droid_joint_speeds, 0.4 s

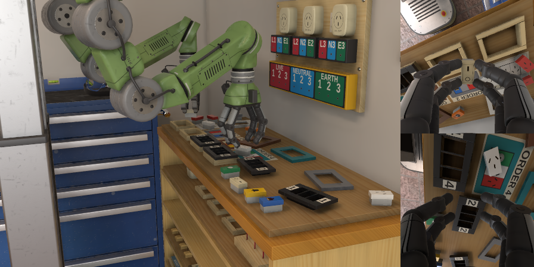R joints -13 -4 15 107 108 162 108, 414 -119 84, 0 0 -100, 98 22 0, 43, tips 18 -30 147, 18 30 147, -18 30 147, -18 -30 147. L joints 12 -30 51 93 120 149 -6, 384 256 100, 1 -2 -100, 41 91 -1, 17, tips 18 18 147, 18 -16 146, -18 -16 146, -18 18 146. Torso joints 825. Base. Camera -22 -1155 391, 29 92 -25, 95 -30 -2

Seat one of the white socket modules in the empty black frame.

[0.75, 0.28, 0.09, -0.47, 0.28, -0.30, -1.20, 0.73, 0.000, 0.012, -0.001, 0.000, -0.014, -0.001, 0.000, -0.014, -0.001, 0.000, 0.014, -0.001, -0.27, -0.14, 0.18, -0.10, 0.30, -0.26, -1.33, 0.98, 0.000, 0.000, 0.000, 0.000, 0.000, 0.000, 0.000, 0.000, 0.000, 0.000, 0.000, 0.000, 0.000, 0.000, 0.000, 0.000]
